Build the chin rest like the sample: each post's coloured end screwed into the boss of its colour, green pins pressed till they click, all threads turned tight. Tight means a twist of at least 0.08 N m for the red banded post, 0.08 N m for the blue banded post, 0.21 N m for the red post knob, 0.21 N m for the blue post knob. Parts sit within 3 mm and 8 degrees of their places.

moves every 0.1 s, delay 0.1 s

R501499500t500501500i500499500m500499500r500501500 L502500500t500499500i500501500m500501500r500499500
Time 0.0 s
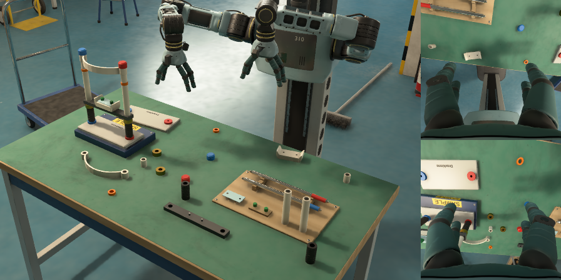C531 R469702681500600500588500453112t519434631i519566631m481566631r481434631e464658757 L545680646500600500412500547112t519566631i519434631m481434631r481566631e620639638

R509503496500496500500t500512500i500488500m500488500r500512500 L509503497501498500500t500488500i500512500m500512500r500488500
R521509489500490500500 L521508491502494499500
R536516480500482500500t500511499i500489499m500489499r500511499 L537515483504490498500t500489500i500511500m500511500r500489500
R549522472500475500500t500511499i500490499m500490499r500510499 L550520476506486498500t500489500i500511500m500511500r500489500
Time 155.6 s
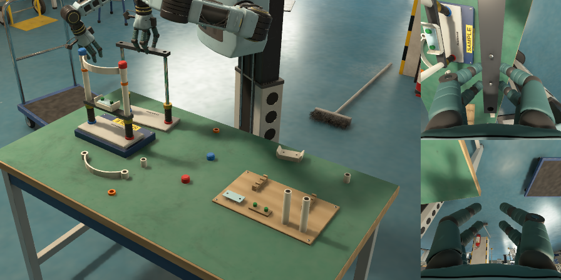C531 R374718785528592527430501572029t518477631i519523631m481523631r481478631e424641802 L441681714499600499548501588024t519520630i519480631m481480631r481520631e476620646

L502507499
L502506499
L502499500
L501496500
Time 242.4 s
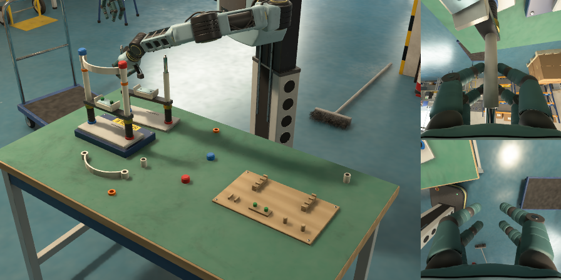C531 R394682812500600500429500571029t518477631i519523631m481523631r481478631e461637849 L413712730456572553423500437016t518516631i519484631m481494627r481506627e498643663

L501500500t500503500i500497500m500497500r500503500
Lt500506500i500496500m500495500r500505500
Lt500512500i500489500m500485502r500515502
R502499500 Lt500509500m500484503r500516503
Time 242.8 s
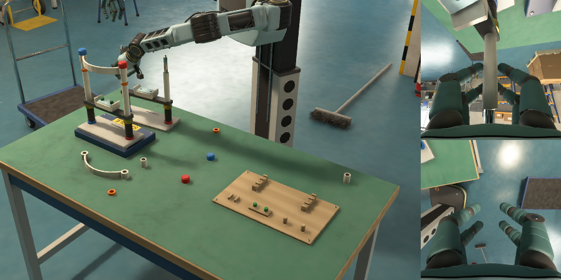C531 R394683812500600500429500571029t518477631i519523631m481523631r481478631e461637849 L413712730456572553423500437024t518520631i519480631m481490628r481510628e498644663

L503498498t500505500i500495500m500487502r500514502
L511494489m500492501
L521490477r500505501
L531487463499500499500m500497501
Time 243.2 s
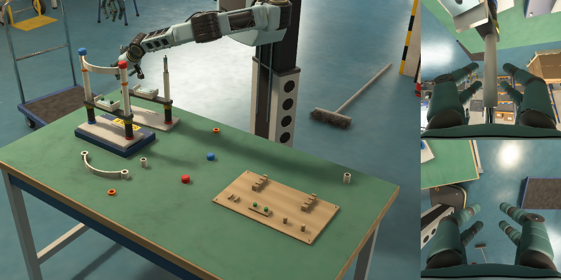C531 R394683813500600500429500571029t518477631i519523631m481523631r481478631e461637850 L414712728456572553423500437039t518527631i519472631m481475630r481525630e499643662

L538488452498500498500
L543492443496500497500
L546499435494500495500
L547504431493501494500
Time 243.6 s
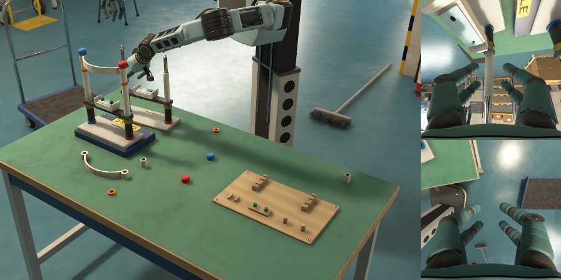C531 R394683812500600500429500571029t518477631i519523631m481523631r481478631e461637850 L426708712457575551423499436039t518527631i519473631m481473631r481527631e508636649

L547506428493501493500
L548507428493501493500
L548507427492500493500e549494471
L549508427492500493500e547496476
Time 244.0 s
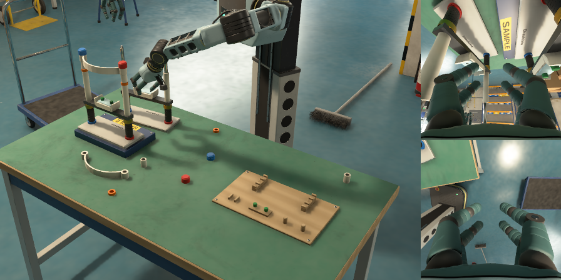C531 R394683812500600500429500571029t518477631i519523631m481523631r481478631e461637850 L441711689462581545423499436039t518527631i519473631m481473631r481527631e523633636

L548508427492500493500
L548508428492501493500e548506482
L548508428492501493500e547510485
L549508427492500492500e547511488
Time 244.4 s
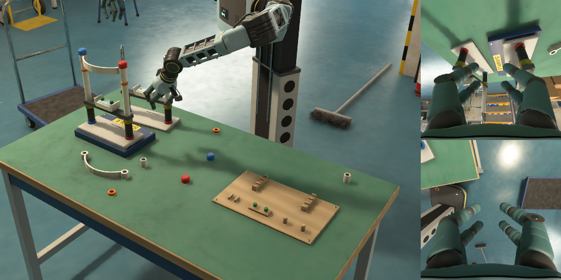C531 R394683813500600500429500571029t518477631i519523631m481523631r481478631e461637850 L456713665468587537423499437039t518527631i519473631m481473631r481527631e539632628

L549508426492500492500e546514491
L549508426492500492500e540511495
L549509426492500493500
L548509427492500493500
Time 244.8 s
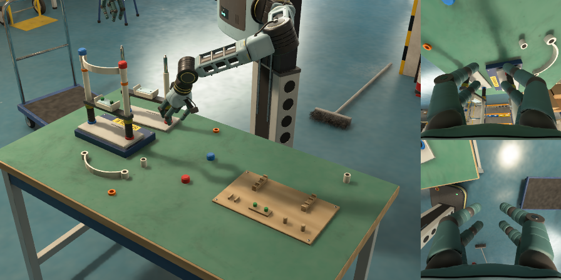C531 R395683812500600500429500571029t518477631i519523631m481523631r481478631e461637850 L471716640475592530423499437039t518527631i519473631m481473631r481527631e555636624

L548508427492500493500
L548508427492500492500
L548508427492500492500
L549508427491500493500
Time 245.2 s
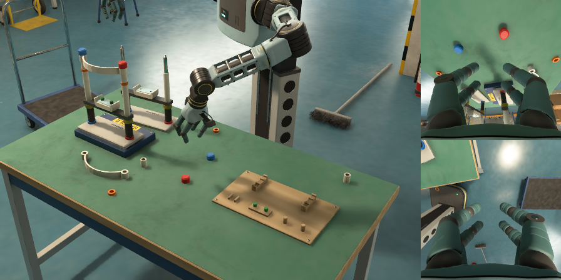C531 R395682812500600500429500571029t518477631i519523631m481523631r481478631e461638849 L486719616482596522423500436039t518527631i519473631m481473631r481527631e565639624

L550509428491500493500
L552511430491500493500
L555513433491500492500
L560518441491500492500
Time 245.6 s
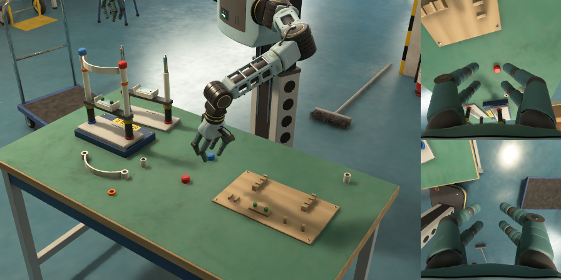C531 R395682812500600500429500571029t518477631i519523631m481523631r481478631e461638849 L502722593488598513423499437039t518527631i519473631m481473631r481527631e568641624

L565524450491500492500
L567531463492500493500
L566535474492500494500
L551537485494500495500
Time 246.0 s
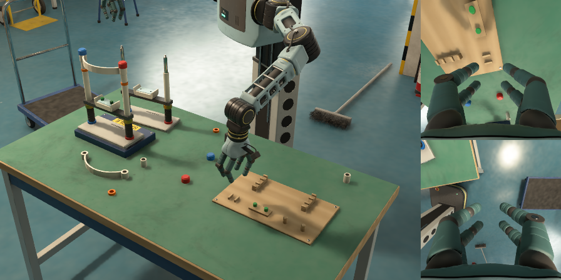C531 R395682812500600500429500571029t518477631i519523631m481523631r481478631e461638849 L522731576496600505423500436039t518527631i519473631m481473631r481527631e571643625

L533536492
L516525497497500498500
L506513499
L502504500
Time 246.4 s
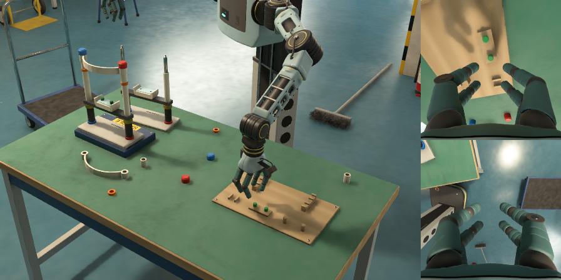C531 R395682812500600500429500571029t518477631i519523631m481523631r481478631e461638849 L533741573500600500423500437039t518527631i519473631m481473631r481527631e573647625

hold
L501499500500500500500
hold
hold
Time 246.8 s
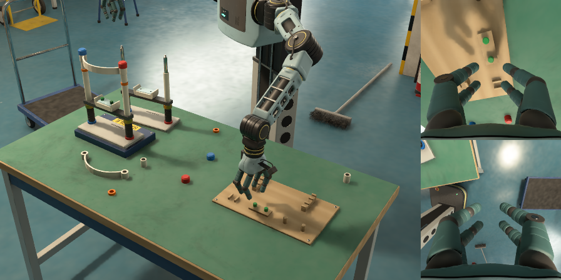C531 R395682812500600500429500571029t518477631i519523631m481523631r481478631e461638849 L533742573500600500423500437039t518527631i519473631m481473631r481527631e573647625

L500500501
L500505502t500495500i500505500m500505500r500495500
L500516502
L500524502t500495500i500505500m500505500r500495500
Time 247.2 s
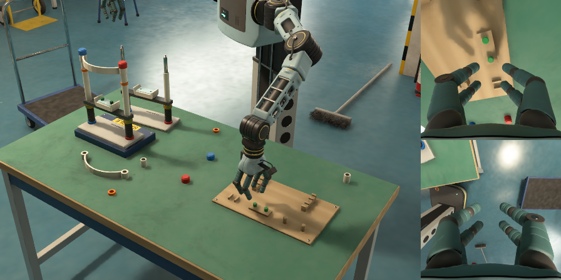C531 R395682812500600500429500571029t518477631i519523631m481523631r481478631e461638849 L533743573500600500423500437034t518525631i519475631m481475631r481525631e573647625

L500528502t500495500i500505500m500505500r500495500
L500523501t500497499i500505499m500505499r500495499
L500514501t500491497i500514495m500514495r500486495
Lt500498499i500504499m500504499r500496499
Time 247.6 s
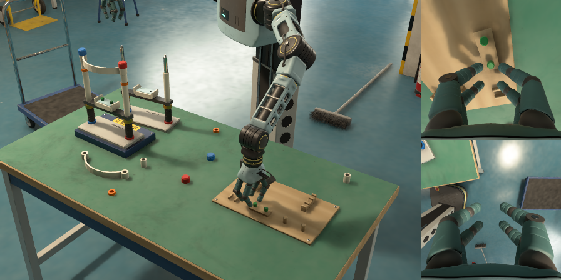C531 R395682812500600500429500571029t518477631i519523631m481523631r481478631e461638849 L532751573500600500423500436022t518519630i519481631m481481631r481519631e568650625

Lt500495499i500508498m500508498r500492498
Lt500503502i500494503m500494503r500506503
Lm500494502r500506502
Li500494502
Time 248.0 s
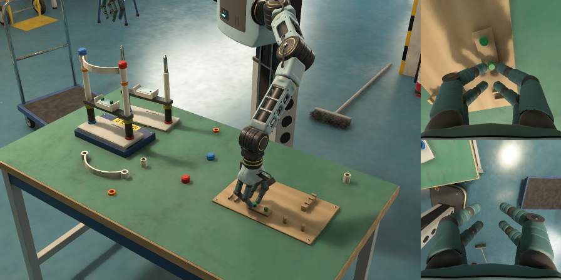C531 R395682812500600500429500571029t518477631i519523631m481523631r481478631e461638849 L532752574500600500423500437015t518516630i519485630m481486630r481514630e567651625

hold
hold
L500499501
hold
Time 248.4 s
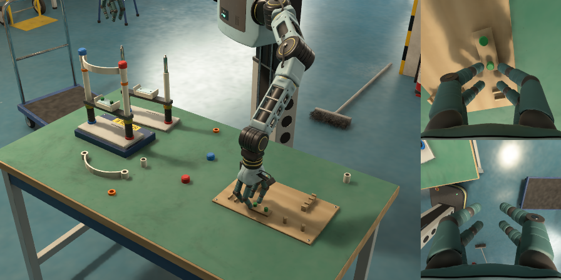C531 R395682812500600500429500571029t518477631i519523631m481523631r481478631e461638849 L532752574500600500423500437021t518518631i519481631m481481631r481519631e567651625

hold
hold
hold
hold
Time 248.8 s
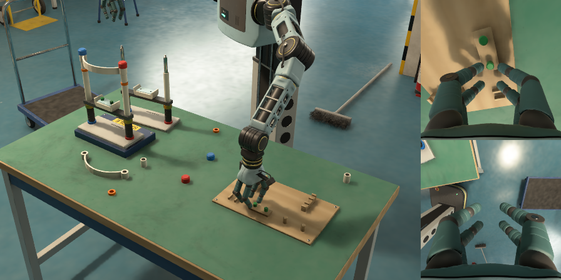C531 R395682812500600500429500571029t518477631i519523631m481523631r481478631e461638849 L532752574500600500423500437021t518518631i519481631m481481631r481519631e567651625

hold
hold
hold
hold
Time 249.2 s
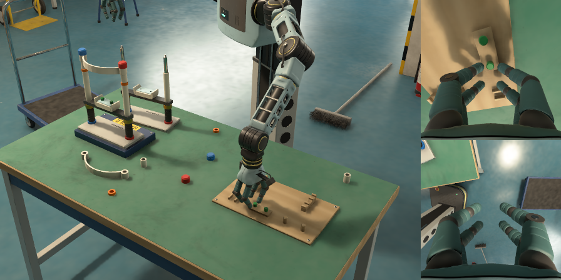C531 R395682812500600500429500571029t518477631i519523631m481523631r481478631e461638849 L532752574500600500423500437021t518518631i519481631m481481631r481519631e567651625

L502500500t500496500i500504500m500503500r500497500
Lt500495500i500505500m500505500r500496500
L502500500t500495500i500505500r500496500
Lt500496500i500505500m500505500r500496500
Li500504500m500504500r500496500
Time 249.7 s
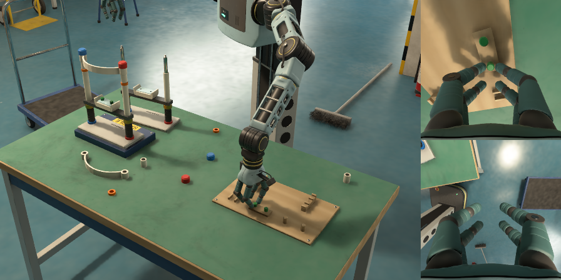C531 R395682812500600500429500571029t518477631i519523631m481523631r481478631e461638849 L532752573500600500423500437013t518514631i519485631m481485631r481516631e567651625

Lt500496498i500506497m500505498r500495498
Lt500490495i500515493m500513494r500487494
L500497501t500487494i500520490m500518491r500482491
L498486504t500489495i500518491m500513493r500487494
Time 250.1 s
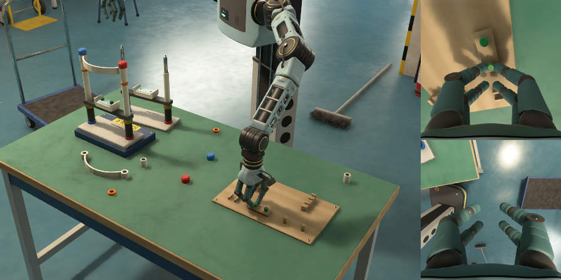C531 R395682812500600500429500571029t518477631i519523631m481523631r481478631e461638849 L533752573500600500423500437008t518512630i519487631m481492629r481509629e567651625

L493474510t500489495i500519491m500510495
L479471527i500518492
L465475545501500500500
L453480559
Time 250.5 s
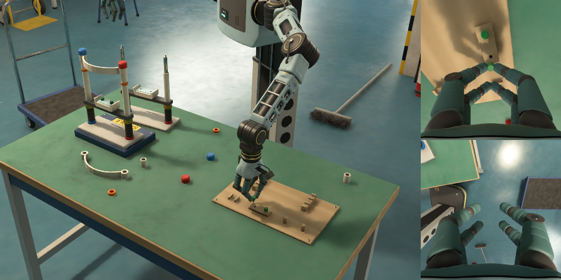C531 R395682812500600500429500571029t518477631i519523631m481523631r481478631e461638849 L530746576500600500423500436007t518511630i519488630m481495628r481506628e571648625

L448483565
L445484567501499500500
L445484568e482494497
L445484569e473493496
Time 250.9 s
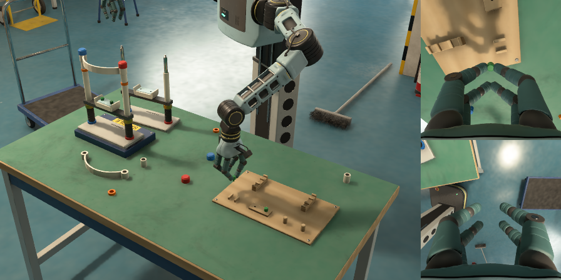C531 R395682812500600500429500571029t518477631i519523631m481523631r481478631e461638849 L514740596500600500423500436007t518511630i519488630m481495628r481506628e573645625

L446484569e466493496
L446485569e459493497
L446485569e453492499
L446484569
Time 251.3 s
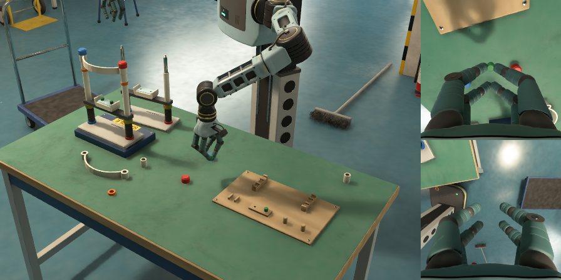C531 R395683812500600500429500571029t518477631i519523631m481523631r481478631e461637849 L496735619500600500423500436007t518511630i519488630m481495628r481506628e563643624

L446484569500499501500
L446484568
L446484568
L446485568
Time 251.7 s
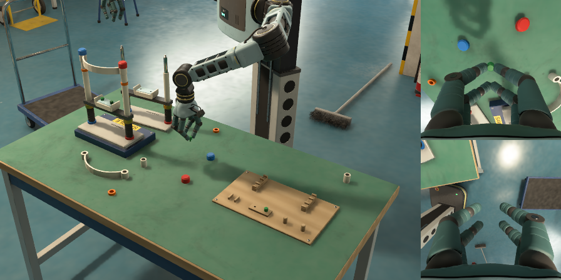C531 R394683812500600500429500571029t518477631i519523631m481523631r481478631e461637849 L478730641500600499424500435007t518511630i519488630m481495628r481506628e545641626

L447485568501500500500e437498528
L447485568e438498534
L447484568e440498540
L448483569501499501500
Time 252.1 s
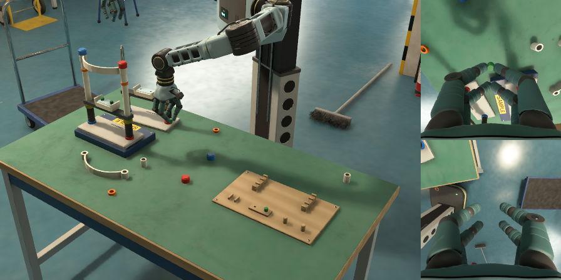C531 R394683812500600500429500571029t518477631i519523631m481523631r481478631e461637850 L460725663501600499424500435007t518511630i519488630m481495628r481506628e524640634

L451482570
L457481573
L465480576
L479479578
